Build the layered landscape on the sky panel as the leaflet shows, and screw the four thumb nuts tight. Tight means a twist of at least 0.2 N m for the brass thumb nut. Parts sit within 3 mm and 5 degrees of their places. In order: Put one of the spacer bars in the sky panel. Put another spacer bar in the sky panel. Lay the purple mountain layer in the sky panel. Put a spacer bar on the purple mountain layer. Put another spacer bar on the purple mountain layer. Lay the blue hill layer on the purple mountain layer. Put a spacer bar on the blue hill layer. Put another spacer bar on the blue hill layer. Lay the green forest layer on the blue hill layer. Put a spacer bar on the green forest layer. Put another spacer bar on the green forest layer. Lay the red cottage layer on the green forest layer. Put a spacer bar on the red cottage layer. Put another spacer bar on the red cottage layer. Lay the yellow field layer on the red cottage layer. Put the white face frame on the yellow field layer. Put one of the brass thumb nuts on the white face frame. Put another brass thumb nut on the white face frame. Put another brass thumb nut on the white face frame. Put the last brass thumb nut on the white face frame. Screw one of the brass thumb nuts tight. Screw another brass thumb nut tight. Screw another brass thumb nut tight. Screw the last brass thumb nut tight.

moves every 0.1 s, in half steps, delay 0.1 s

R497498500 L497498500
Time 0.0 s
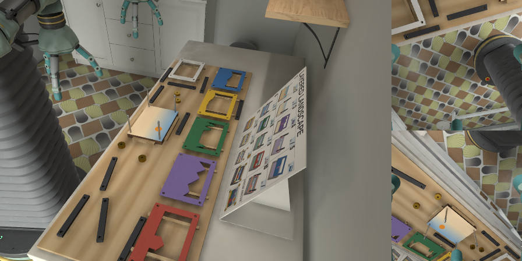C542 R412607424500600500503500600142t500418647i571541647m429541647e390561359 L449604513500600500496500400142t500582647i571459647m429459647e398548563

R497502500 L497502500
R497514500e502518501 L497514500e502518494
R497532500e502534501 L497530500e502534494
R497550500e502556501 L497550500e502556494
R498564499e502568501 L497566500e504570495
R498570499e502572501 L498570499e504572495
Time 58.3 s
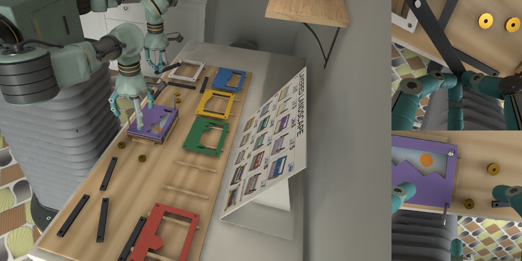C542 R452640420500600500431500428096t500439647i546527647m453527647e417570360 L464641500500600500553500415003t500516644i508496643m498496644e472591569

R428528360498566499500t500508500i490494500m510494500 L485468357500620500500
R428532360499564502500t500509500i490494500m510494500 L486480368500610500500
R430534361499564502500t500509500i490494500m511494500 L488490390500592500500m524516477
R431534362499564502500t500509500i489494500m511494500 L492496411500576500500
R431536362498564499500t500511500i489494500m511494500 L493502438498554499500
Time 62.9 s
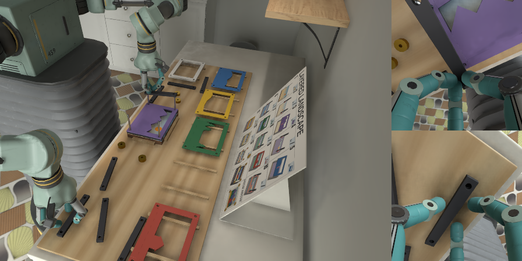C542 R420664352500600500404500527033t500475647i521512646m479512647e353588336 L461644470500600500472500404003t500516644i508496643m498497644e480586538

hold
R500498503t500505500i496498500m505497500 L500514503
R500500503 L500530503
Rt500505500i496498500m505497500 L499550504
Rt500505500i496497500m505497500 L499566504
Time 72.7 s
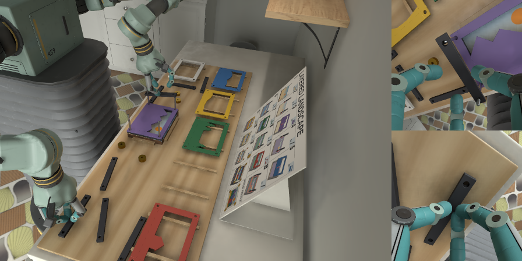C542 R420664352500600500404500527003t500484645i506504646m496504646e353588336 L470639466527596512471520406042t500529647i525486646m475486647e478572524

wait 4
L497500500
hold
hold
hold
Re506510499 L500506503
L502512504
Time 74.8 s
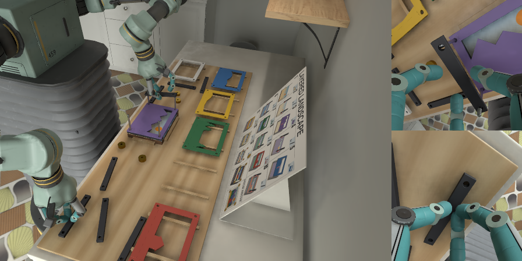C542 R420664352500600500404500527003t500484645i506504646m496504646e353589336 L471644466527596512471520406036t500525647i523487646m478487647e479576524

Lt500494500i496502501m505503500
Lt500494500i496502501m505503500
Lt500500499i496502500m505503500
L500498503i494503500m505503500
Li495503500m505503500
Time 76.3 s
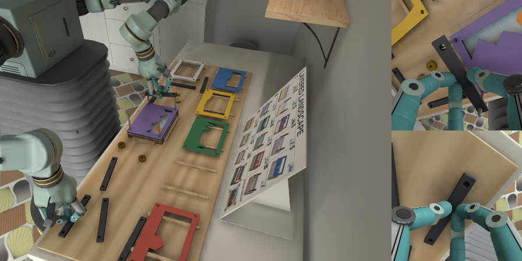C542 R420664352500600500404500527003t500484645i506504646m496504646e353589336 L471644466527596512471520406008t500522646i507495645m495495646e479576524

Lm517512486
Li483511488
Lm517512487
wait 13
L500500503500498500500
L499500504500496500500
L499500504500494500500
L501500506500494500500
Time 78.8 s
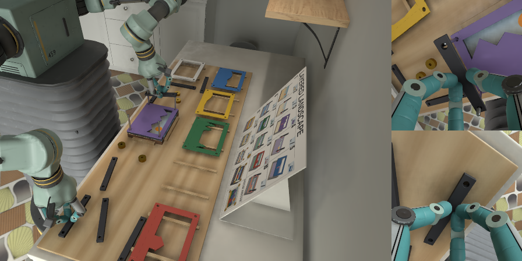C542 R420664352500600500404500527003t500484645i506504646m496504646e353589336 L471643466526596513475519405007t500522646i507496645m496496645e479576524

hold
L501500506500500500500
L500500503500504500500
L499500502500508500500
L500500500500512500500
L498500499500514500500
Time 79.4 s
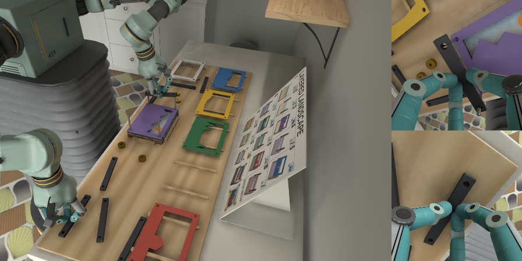C542 R420664352500600500404500527003t500484645i506504646m496504646e353589336 L471643466526596512473520406007t500522646i507496645m496496645e479576524

L498500496500514500500
L498500496500514500500
L497500495500514500500
L497500495500514500500
hold
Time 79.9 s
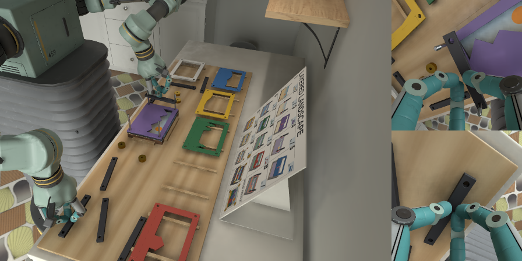C542 R420664352500600500404500527003t500484645i506504646m496504646e353589336 L471644465527596510464520409000t500512643i506501644m496501644e479575524

Lt500493497i482506489m518507488
L499498502t500505504i500495503m500497502
Lt500503504i498496503m501497502
Lt500501503i497497502
R499498502 Lt500497501i496500500
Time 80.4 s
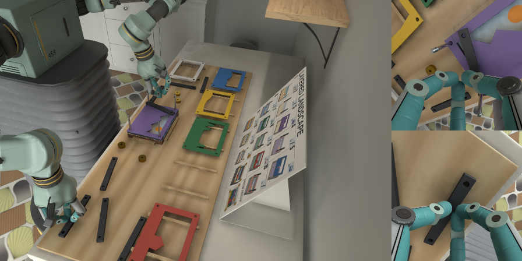C542 R420664352500600500404500527003t500484645i506504646m496504646e353589336 L471644465528596509462520410004t500515647i507497647m494498647e479575524

Lt500495500
Lt500494500
Lt500495500
Lt500494500
Lt500495499
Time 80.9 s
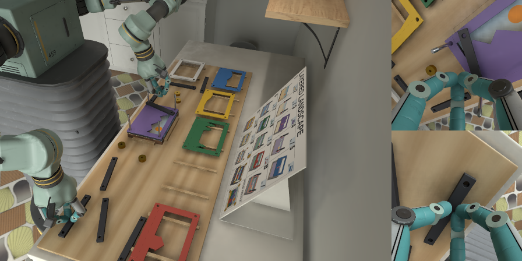C542 R420664352500600500404500527003t500484645i506504646m496504646e353589336 L471644465528596509462520409000t500509648i506497648m493497648e479575524

L497492503497492500500t500499499i499500499m501499499
L496482502494482501500t500508499i507496499m493496499
L496472502487456500500t500516499i514492499m486492499
L494466501479430501500t500516499i515491499m486492499
L493464499472402500500t500510500i511494500m490494500
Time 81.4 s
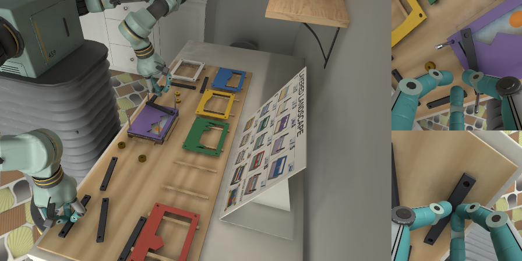C542 R420664352500600500404500527003t500484645i506504646m496504646e353589336 L470641464526596509479515403025t500522647i517490647m482490647e479575525

L492468501469384500500
L490470500466372501500
L490474500468368502500e505550507
L490478500469364503500
L490484500471364505500
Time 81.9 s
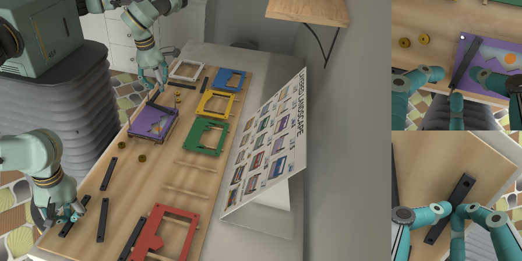C542 R420664352500600500404500527003t500484645i506504646m496504646e353589336 L468635464518598506556495417036t500526647i522487647m478487647e480582527

L490488500475362505500e502538504
L490492500477362507500e500526503
L490496500479362506500e501526506
L490502500481362508500e501524506
L490512500484362507500e499536502
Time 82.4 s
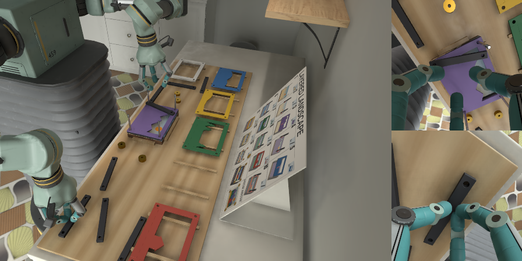C542 R420664352500600500404500527003t500484645i506504646m496504646e353589336 L466634463510599503599490495036t500526647i522487647m478487647e480588528

L491520498485362509500e499540504
L490536500490368510500e498552506
L493552499491376511500e495564506
L492568501494400508500e494570508
L494578501495428506500e491570508
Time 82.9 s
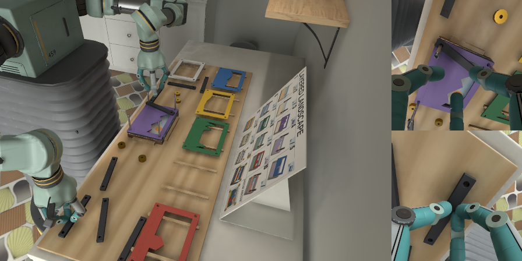C542 R420664352500600500404500527003t500484645i506504646m496504646e353589336 L465642463502600501570498571036t500526647i522487647m478487647e479598529

L496572502497456503500e492552509
L496556502e495532509
L497534503
hold
hold
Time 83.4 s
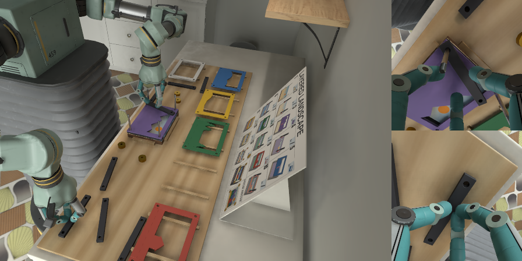C542 R420664352500600500404500527003t500484645i506504646m496504646e353589336 L464652463500600500555500584036t500526647i522487647m478487647e478605531

L499500502
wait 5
L500496503
hold
hold
hold
L499508502
L499518502500498500500
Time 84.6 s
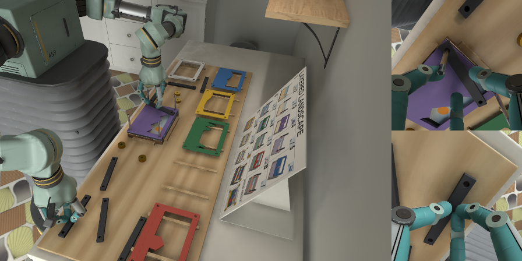C542 R420664352500600500404500527003t500484645i506504646m496504646e353589336 L465652463500600500555500583036t500526647i522487647m478487647e478605531

L499522502
L499520502
L499512502
hold
hold
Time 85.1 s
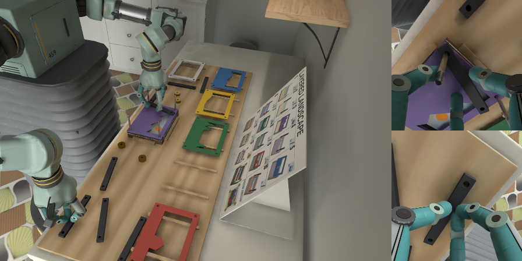C542 R420664352500600500404500527003t500484645i506504646m496504646e353589336 L465656462500600500554500584036t500526647i522487647m478487647e478607531

L499500504
hold
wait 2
L499498502
Lt500494500i495503500m505503500
hold
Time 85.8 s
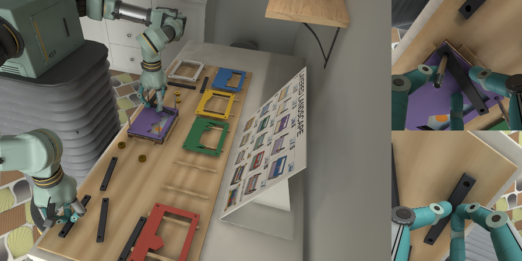C542 R420664352500600500404500527003t500484645i506504646m496504646e353589336 L465657463500600500554500584034t500525647i522488647m479488647e478608531

L499500502t500494500i495503500m505503500
Lt500494500i495503500m505503500
Lt500494500i495503500m505503500
Lt500499500i495503500m505503500
Lt500500499i494503499m505504499
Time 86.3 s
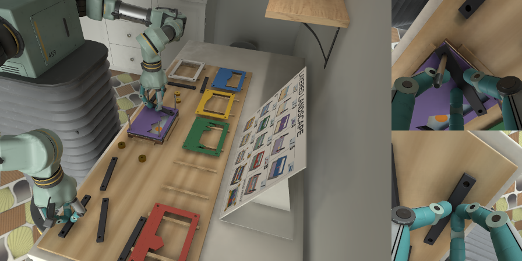C542 R420664352500600500404500527003t500484645i506504646m496504646e353589336 L465657463500600500554500584019t500518648i514491647m486491647e478608531

Li494504499m506504499
Li495504499m505504499
Li495504499m505504499
Li495504499m505504499
Li495504499
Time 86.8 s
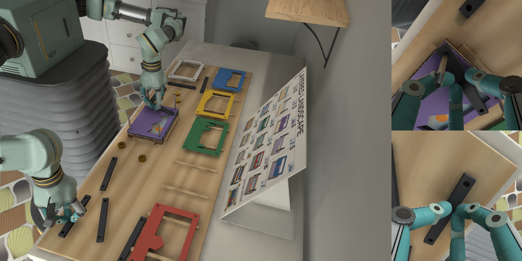C542 R420664352500600500404500527003t500484645i506504646m496504646e353589336 L465657462500600500554500584011t500521647i508494647m492494647e478608531

Lm504504499
Lt500492497i493506495m507506495
hold
Lt500491497i493506495m507506495
hold
L499500504
L499498504t500495498i492506495m508505495
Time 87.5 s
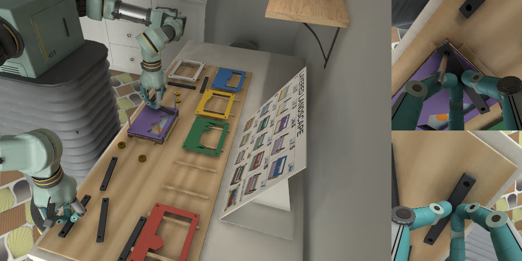C542 R420664352500600500404500527003t500484645i506504646m496504646e353589336 L465656462500600500554500584004t500515646i506496646m494496646e478607531

L497496503t500494498i491506495m509506495
L497490503t500494497i490507494m510507494
L499486502t500493497i489508493m511507493
L499480502t500492496i488508492m512508492
L500476503t500490495i487508491m513508491
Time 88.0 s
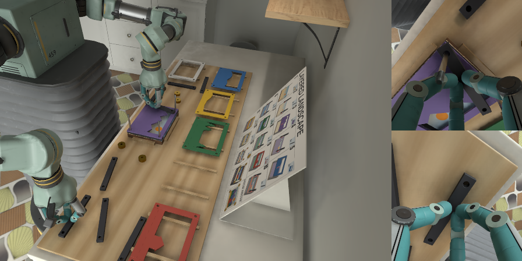C542 R420664352500600500404500527003t500484645i506504646m496504646e353589336 L465655463500600500554500584004t500516646i505496646m494496646e478607531

L500476503i486509490m514508490
L500480503t500489494i485509489m515509489
L497486503t500488494i484510489m516510489
Lt500487493i483511487m517510488
Lt500486493i482511487
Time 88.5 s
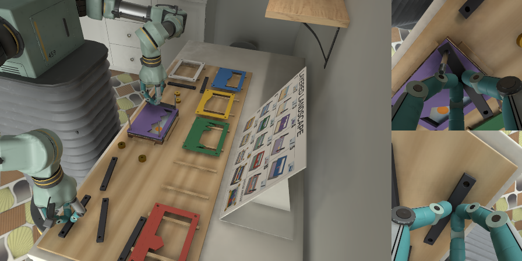C542 R420664352500600500404500527003t500484645i506504646m496504646e353589336 L465652463500600500554500584003t500516646i505496646m495497646e478604531

Lt500485492i481511486m518511486
Lt500484492i481512485m519511486
Lt500484491i480512484m520512485
L499500502t500483491i479513483m521512484
L497502500t500482490i478513482m522513483
